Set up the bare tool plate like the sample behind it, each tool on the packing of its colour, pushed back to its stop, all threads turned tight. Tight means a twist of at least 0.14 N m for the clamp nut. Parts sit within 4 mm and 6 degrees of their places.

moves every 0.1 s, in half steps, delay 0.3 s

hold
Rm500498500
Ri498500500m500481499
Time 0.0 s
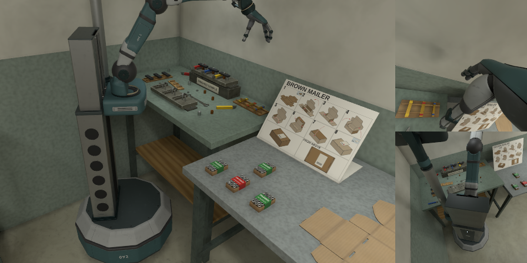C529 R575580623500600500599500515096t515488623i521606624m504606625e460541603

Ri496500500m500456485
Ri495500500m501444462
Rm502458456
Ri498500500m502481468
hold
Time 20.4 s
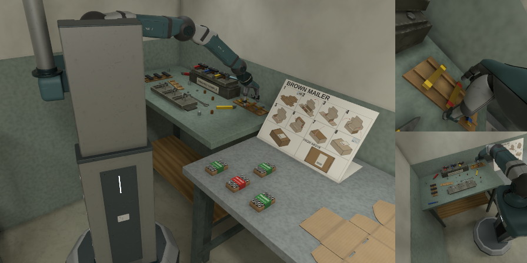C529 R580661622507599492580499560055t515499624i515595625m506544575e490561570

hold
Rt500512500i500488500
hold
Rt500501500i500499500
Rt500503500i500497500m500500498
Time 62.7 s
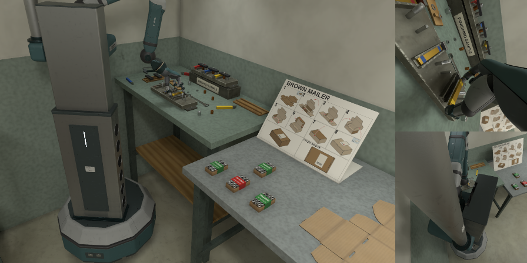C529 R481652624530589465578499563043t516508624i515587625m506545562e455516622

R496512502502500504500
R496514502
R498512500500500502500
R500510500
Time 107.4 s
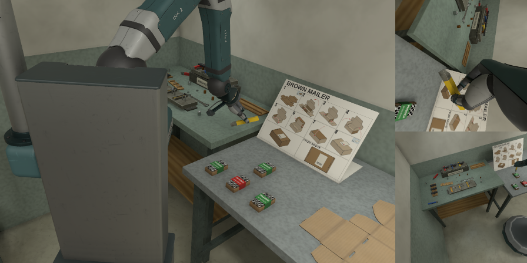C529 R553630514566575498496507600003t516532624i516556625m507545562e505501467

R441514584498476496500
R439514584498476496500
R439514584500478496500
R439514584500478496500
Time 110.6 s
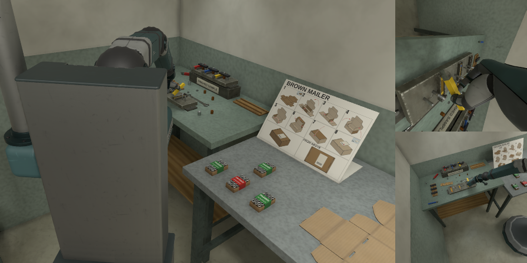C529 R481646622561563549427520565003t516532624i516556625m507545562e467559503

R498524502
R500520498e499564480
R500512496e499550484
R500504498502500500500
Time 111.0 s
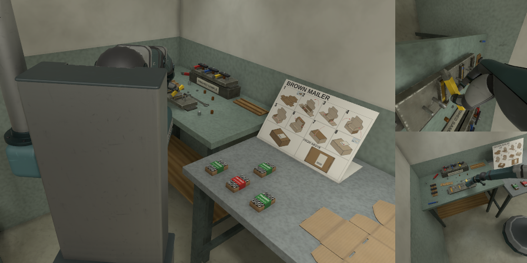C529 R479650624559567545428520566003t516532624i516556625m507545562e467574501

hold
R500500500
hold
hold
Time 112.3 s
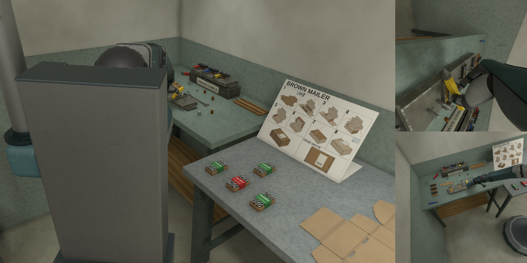C529 R480651623560563549427517567003t516532624i516556625m507545562e467571502

R500498498516498497500
R502498496522498497500
R502500494522500497500
R502500494518500497500
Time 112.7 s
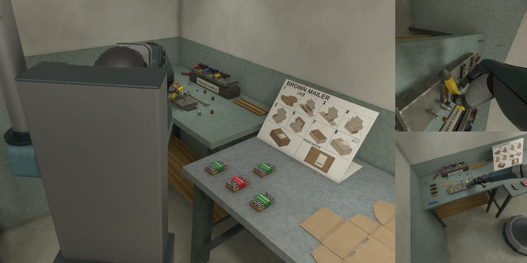C529 R479652624560561552427515567003t516532624i516556625m507545562e467570502

R502502496512500499500
R502508498
R500512498
R500510498
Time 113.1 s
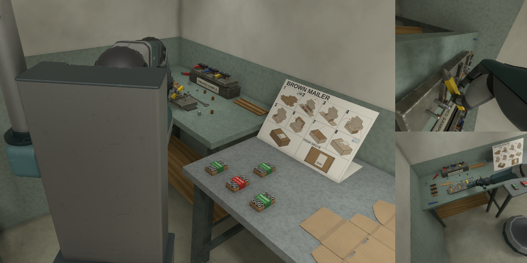C529 R480651623561551561427506568003t516532624i516556625m507545562e467567502

R500510498
R502512500
R502514500
R500512500
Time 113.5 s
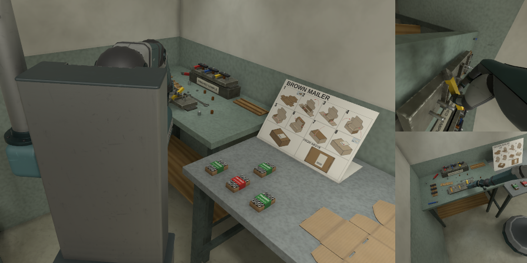C529 R480653623561550562427505568003t516532624i516556625m507545562e467569502

R502510500
R506504504502500498500
R510502507502500496500
R512502507
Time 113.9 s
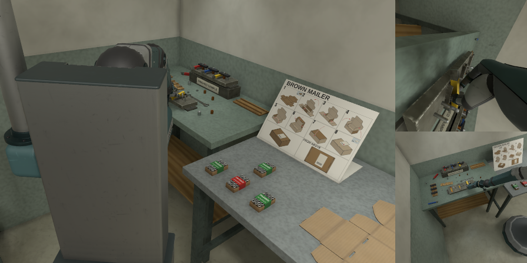C529 R480656623561550562427505568003t517532624i516556625m507545562e467572501

R508502504
hold
hold
R500500500t499513496 B500500500
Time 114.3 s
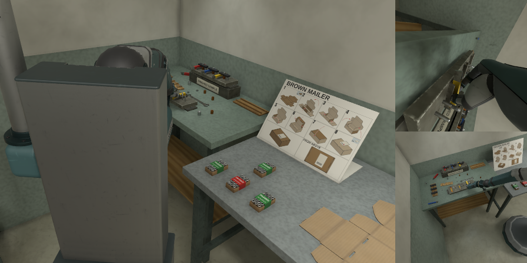C529 R482656624562548562427505568003t517532624i516556625m507545562e467576501

hold
hold
hold
R502502502t500511496i502489496
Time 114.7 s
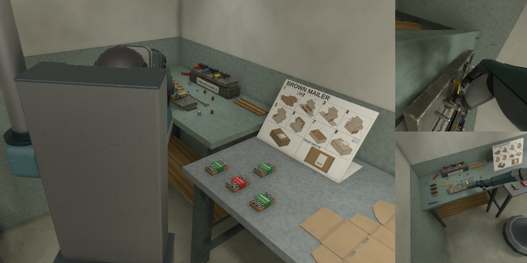C529 R481656624562548562427505568003t517532624i516556625m507545562e467576501

R504502502t500505499i501495499
Rt500499500i500501500
R504502502t500497500i500503500
Rt500495500i500505500
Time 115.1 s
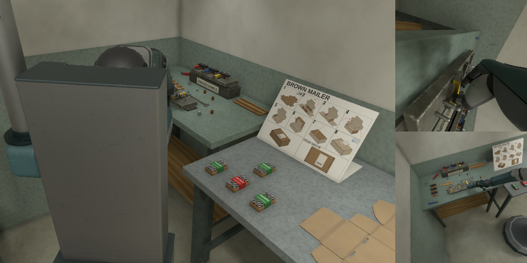C529 R481656624562548562427505568003t516532624i516556625m507545562e467576500

R502502500t499485500i499518500m500499504
Rt499478500i499527499
Rt499475500i499521499m500499508
Rt499473500i500509500m500499507
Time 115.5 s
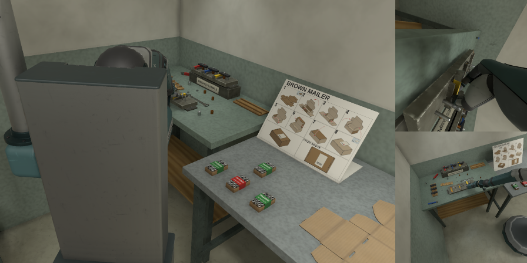C529 R482656624562548562427505568007t516529624i516559625m507545562e467577500

Rt499473500i500500501m500500506
R510500497t498472500m500500504
Rt499472499
Rt497471499
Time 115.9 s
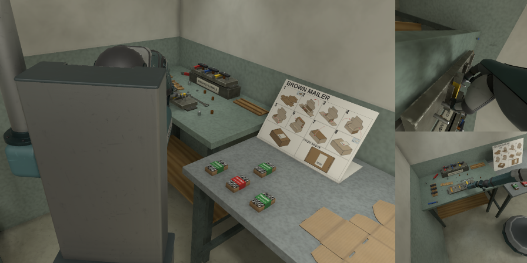C529 R481656625562548562427505568026t517522623i515583625m507543570e467577500

R514492499t496469499
R514482499t496467498
R516472493498504508500t493466497
R519466481495510516500t490464496
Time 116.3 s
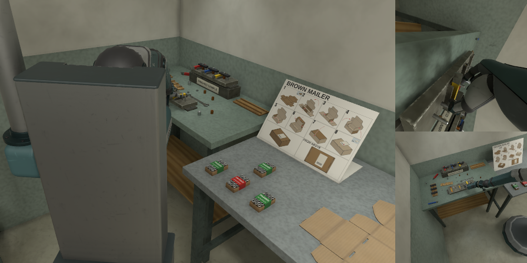C529 R480656624562548562427505568028t518520623i515582626m507543574e467576501

R520470471493514522500t491487498
R518484465488516525500
R510490465488518529500t499513503
R508492464488520529500t501514503
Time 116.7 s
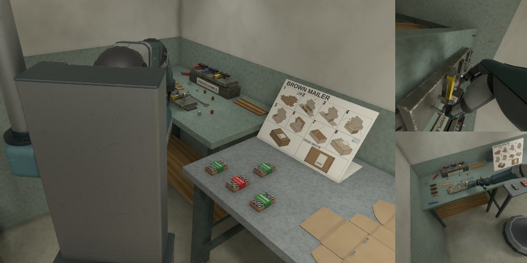C529 R483651622561553559429502571042t520505624i515582626m507543574e468566502

R512492465488520529500t502516502
R516494463488522527500
R520494463488522527500
R520494465488524527500
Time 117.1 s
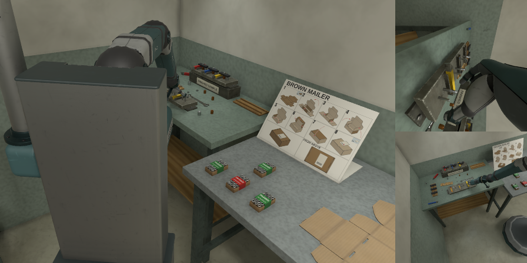C529 R486649614556569547440495580046t513501624i515582626m507543574e470553503

R520494465488524527500
R522496463488526527500
R522496463488526525500
R520496465488526525500
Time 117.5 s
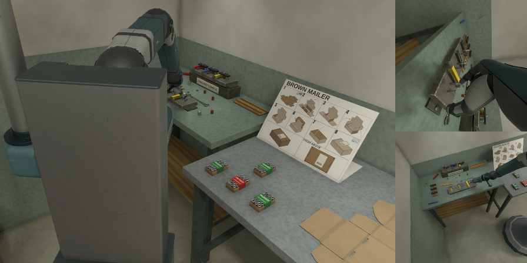C529 R489648606546583532455490589036t515511625i515582626m507543574e473544502

R518496465491526523500
R520496465491526523500
R520496463491528523500
R520496465491528523500
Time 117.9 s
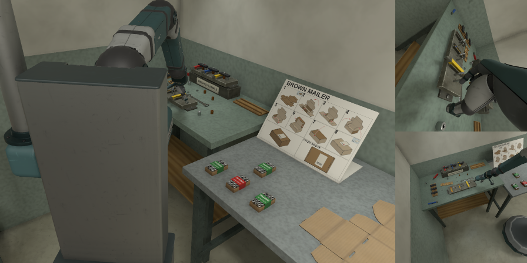C529 R492648598533593517475491596036t515512625i515582626m507543574e476538500

R518498465491528521500
R520498463491528521500
R520498463491530521500
R520498463491530521500
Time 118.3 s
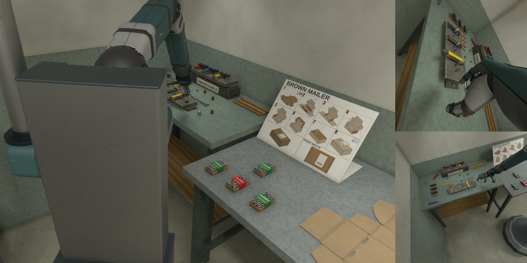C529 R496647590519598506496495600036t515512625i515582626m507543574e479533498

R518496465491530519500
R518498463491530519500
R520498463491532519500
R520500463491532517500
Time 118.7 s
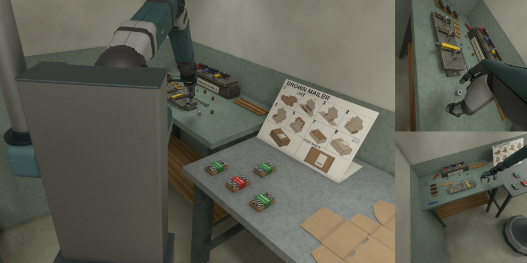C529 R499647581503600497518503598036t515512625i515582626m507543574e482528496

R518498463491530517500
R518498463491532517500
R518498463491532517500
R518500463491532515500
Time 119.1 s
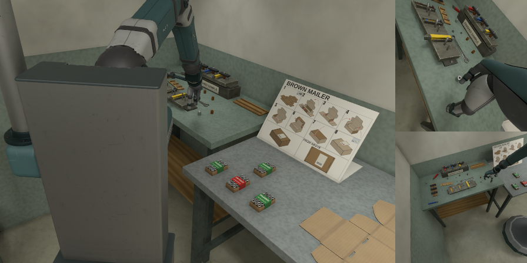C529 R502647573488599491539513591036t515512625i515582626m507543574e485525494

R518500463491532515500
R518500463491534515500
R518498463491534513500
R518498461491532513500
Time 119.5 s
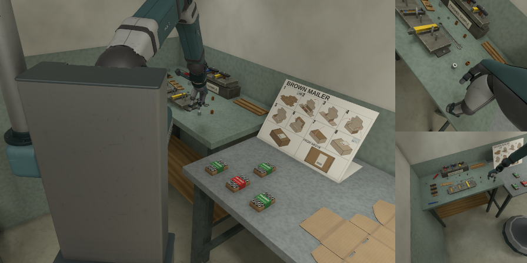C529 R505646566473596490558525578036t515512625i515582626m507543574e488522492

R518498461491532513500
R516500461491534513500
R516500461491534511500
R516500461491534511500
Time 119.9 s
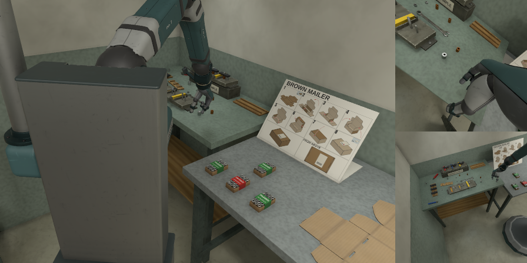C529 R509646558461592492572536560036t515512625i515582626m507543574e490519490

R516500463491534511500
R516500461491534511500
R516500461491534509500
R514498461491534509500
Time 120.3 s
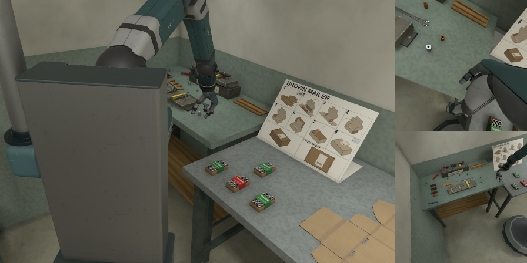C529 R512646550451587498581546538036t515512625i515582626m507543574e493517487

R510498475494522508500
R505500490496508504500
hold
R500500500500500500500
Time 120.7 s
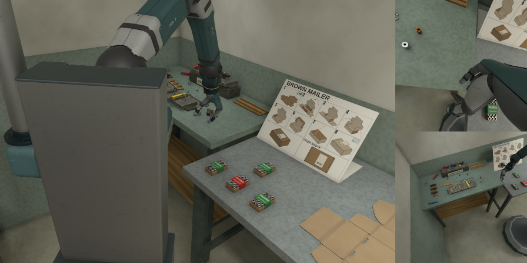C529 R515645542445583506583554513036t515512625i515582626m507543574e496515485

hold
hold
R505500486498512502500
R512500471494526506500
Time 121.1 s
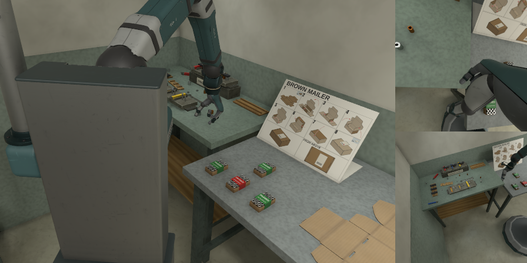C529 R515645540444583507583555509036t515512625i515582626m507543574e497515484

R514498463490534507500
R512498461489534509500
R512500461490534507500
R512500463490536507500
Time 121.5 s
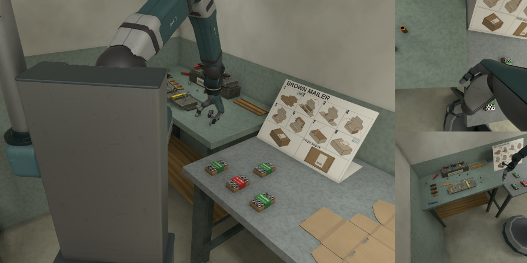C529 R516645538444582511582557500036t515512625i515582626m507543574e498514483

R512498463490536507500
R512498461488534507500
R512498461488534505500
R512498463488534505500
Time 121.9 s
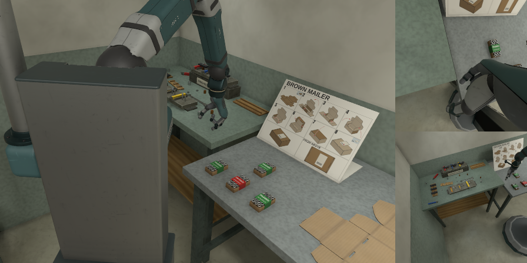C529 R519645530443580519576560475036t515512625i515582626m507543574e500512481

R510498463488536505500
R508498462488534503500
R510498463488534503500
R510498465486534503500
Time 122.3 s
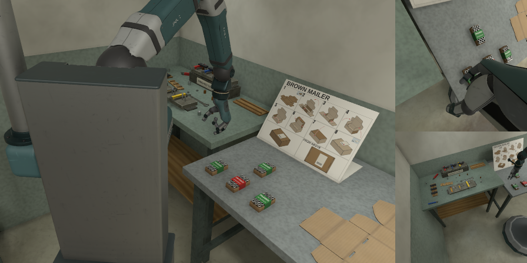C529 R522644522446579527563560451036t515512625i515582626m507543574e503511478

R510498465486536503500
R510496465486534503500
R508496464486534503500
R508498464486534503500
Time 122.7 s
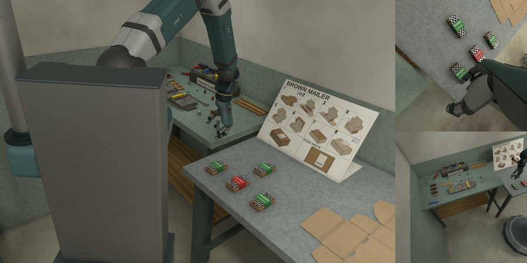C529 R524644514451581533546556431036t515512625i515582626m507543574e505510476

R508498464486534501500
R508498464484534501500
R510498465484534501500
R510498467484532501500
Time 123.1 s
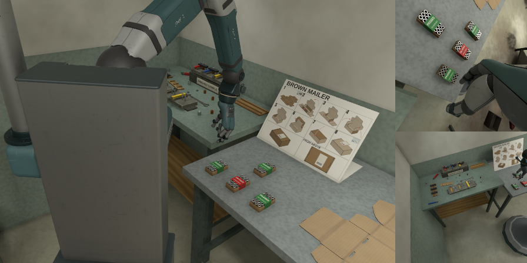C529 R527643506459584536525549416036t515512625i515582626m507543574e508509473

R508496466484532501500
R508496466482534501500
R510498469482534501500
R510498469482532501500
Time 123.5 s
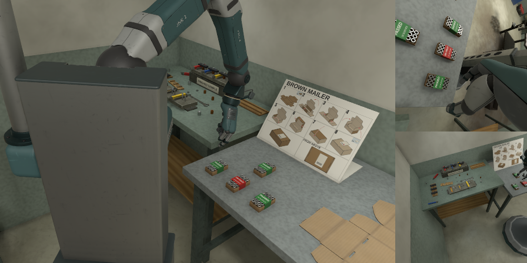C529 R530643498468587536503539408036t515512625i515582626m507543574e511510471

R508498466482532501500
R510496467482532499500
R510496469482532499500
R510496469480532499500
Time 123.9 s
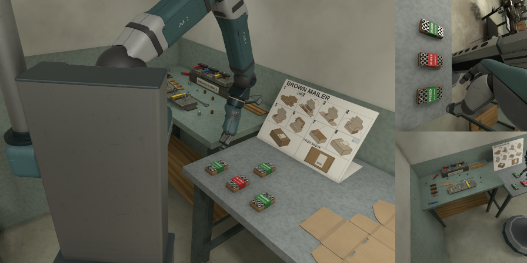C529 R532643491476592531479527406036t515512625i515582626m507543574e514511469

R510498469480532499500
R510498469480530499500
R510498471480528501500
R508498474482526501500
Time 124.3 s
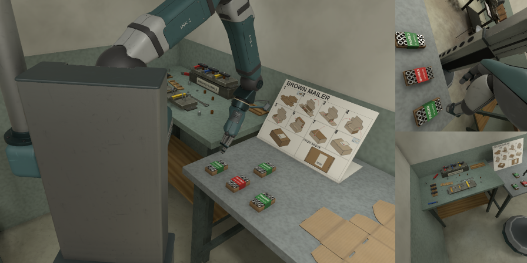C529 R535642483483596523457514411036t515512625i515582626m507543574e517512466

R507498478484522499500
R505498482488518499500
R503500488490512499500
R502500492494508500500
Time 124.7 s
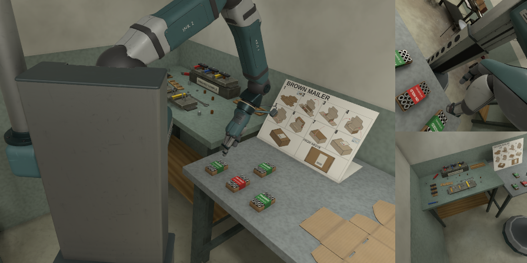C529 R537642476487598512439502421036t515512625i515582626m507543574e521514464

hold
hold
R500500500
hold
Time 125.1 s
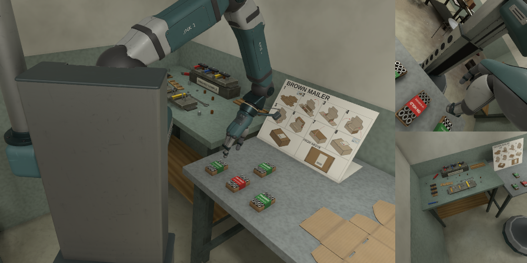C529 R538642473489599506431497427036t515512625i515582626m507543574e522516463

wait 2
B500500502
B502500510
B504500524
R498500502 B506500539
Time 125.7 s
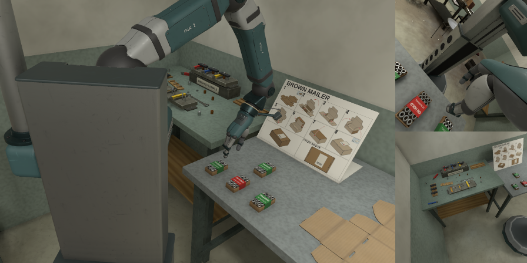C529 R538641473489599506431497428036t515512625i515582626m507543574e522516463

B508500551
R498500502 B510501560
B511501568
R498500502 B511501573
